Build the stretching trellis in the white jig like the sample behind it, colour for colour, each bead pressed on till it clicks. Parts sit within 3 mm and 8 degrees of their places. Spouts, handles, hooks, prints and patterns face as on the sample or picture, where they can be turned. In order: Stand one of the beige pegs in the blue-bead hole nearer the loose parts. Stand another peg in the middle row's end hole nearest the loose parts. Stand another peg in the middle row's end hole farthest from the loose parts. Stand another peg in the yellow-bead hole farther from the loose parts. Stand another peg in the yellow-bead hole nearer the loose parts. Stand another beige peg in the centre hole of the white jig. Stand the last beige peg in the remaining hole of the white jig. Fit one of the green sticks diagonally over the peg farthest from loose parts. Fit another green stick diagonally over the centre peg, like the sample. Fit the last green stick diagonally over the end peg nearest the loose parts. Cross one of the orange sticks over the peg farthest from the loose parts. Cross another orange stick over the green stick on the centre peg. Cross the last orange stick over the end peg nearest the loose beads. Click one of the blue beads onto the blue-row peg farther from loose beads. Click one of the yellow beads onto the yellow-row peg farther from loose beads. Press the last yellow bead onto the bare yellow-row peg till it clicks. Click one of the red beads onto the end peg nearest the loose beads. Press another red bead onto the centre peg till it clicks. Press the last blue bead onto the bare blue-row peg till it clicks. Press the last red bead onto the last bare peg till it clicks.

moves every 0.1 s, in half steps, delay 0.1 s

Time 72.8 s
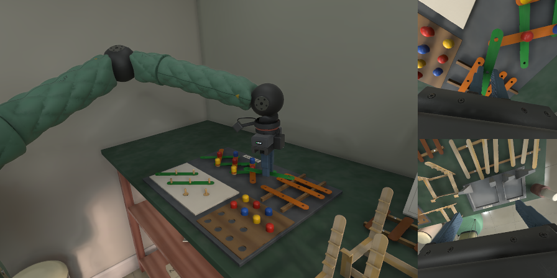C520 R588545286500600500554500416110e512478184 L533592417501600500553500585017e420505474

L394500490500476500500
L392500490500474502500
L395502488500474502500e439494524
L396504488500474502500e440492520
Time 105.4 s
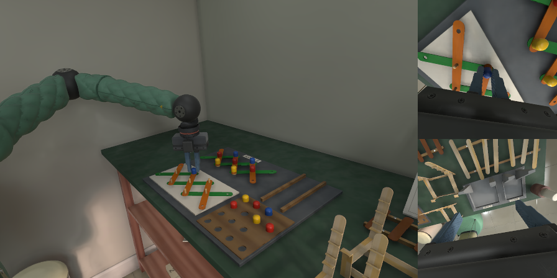C520 R588545286500600500554500416110e513479185 L481599447500600500599500485017e366521494

hold
hold
L498488500
L498474500
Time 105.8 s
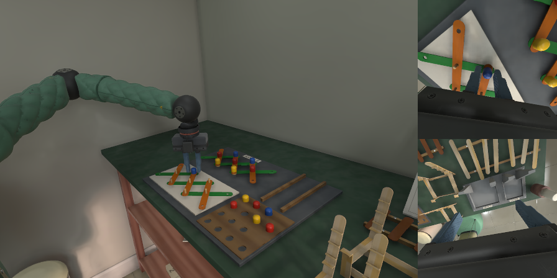C520 R588545287500600500554500416110e513479185 L481599447500600500599500485026e366521494

L508466489
L525468470
L543476449e573476488
L558486433e594478484
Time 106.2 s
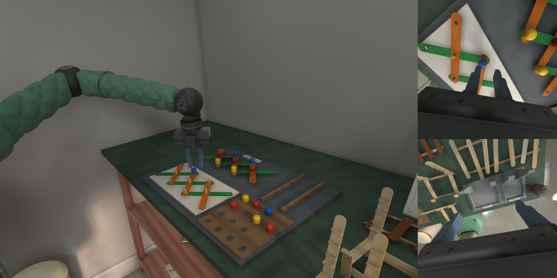C520 R588545286500600500554500416110e513479185 L487593441500600500599500485026e373517492

L566490426e605484480
L566494422e606486476
L564496422e604488471
L564498424e603492469
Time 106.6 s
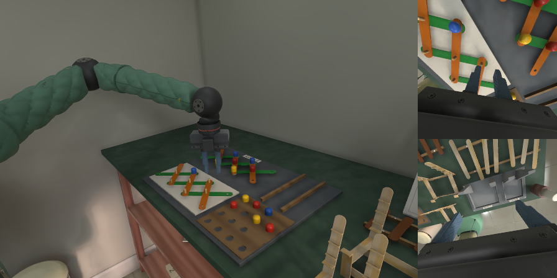C520 R588545286500600500554500416110e513479185 L501592424500600500599500485026e394513487

L566502424e603496465
L566504426e602500461
L556512435e589510465
L543522451e570512471
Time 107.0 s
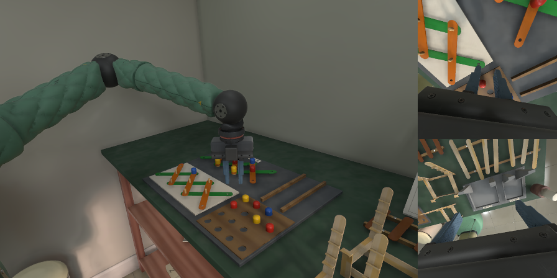C520 R588545286500600500554500416110e513478185 L516594408499600500599501485026e414512479

L526524468e550516480
L508510487
L498500498
hold
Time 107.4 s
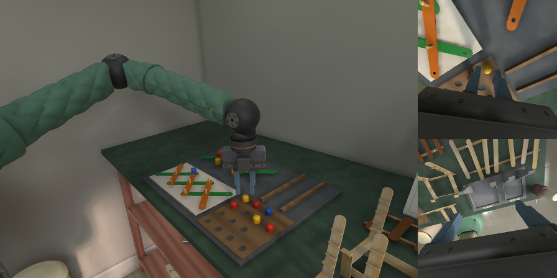C520 R588545287500600500554500416110e512478185 L519597404500600500599500485026e420513477

hold
L498504500
L498512500
L498520500
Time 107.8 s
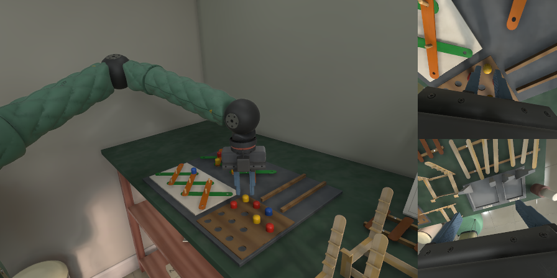C520 R588545286500600500554500416110e512478185 L519599403500600500599500485026e420513477

L498522500
L498514502
hold
hold
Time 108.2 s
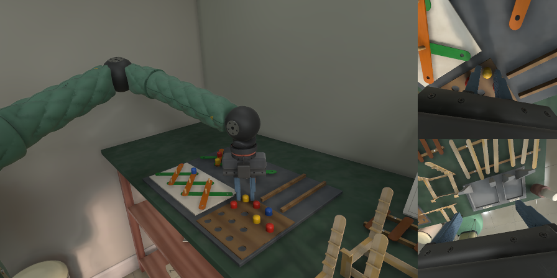C520 R588545286500600500554500416110e512478185 L519602403500600500599500485026e421515477

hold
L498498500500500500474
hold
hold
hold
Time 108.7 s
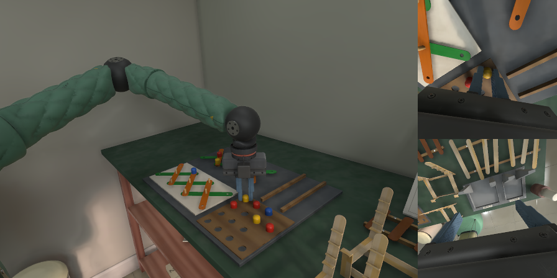C520 R588545286500600500554500416110e512478185 L519602403500600500599500485017e421515477

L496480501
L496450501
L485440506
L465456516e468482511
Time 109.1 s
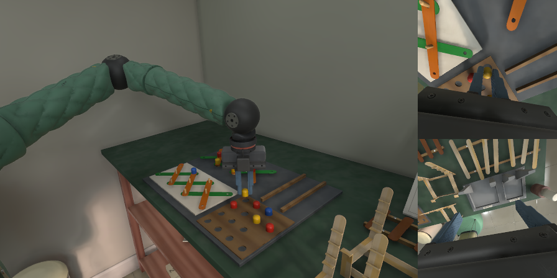C520 R588545286500600500554500416110e512478185 L518594404500600500599500485017e418512477

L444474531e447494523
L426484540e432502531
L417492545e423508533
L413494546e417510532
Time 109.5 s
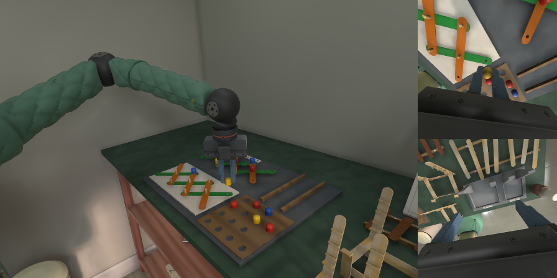C520 R588545287500600500554500416110e512478185 L504591412500600500599500485018e402511484

L415496544e418512528
L415498544500500500500e414514526
L415500544e413520524
L415500544e409522521
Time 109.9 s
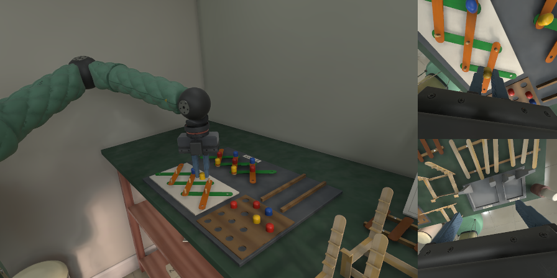C520 R588545286500600500554500416110e513478184 L485591422501600500599499485017e381513490

L415502544e410524517
L415504544e409524513
L424510540e417526510
L442518533e438530508
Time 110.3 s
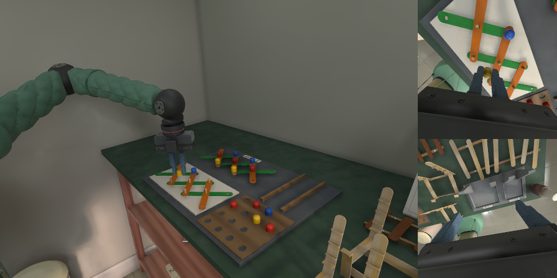C520 R588545286500600500554500416110e513479185 L468592432501600500599499485017e359518494

L464518520e467520504
L485510507
hold
hold
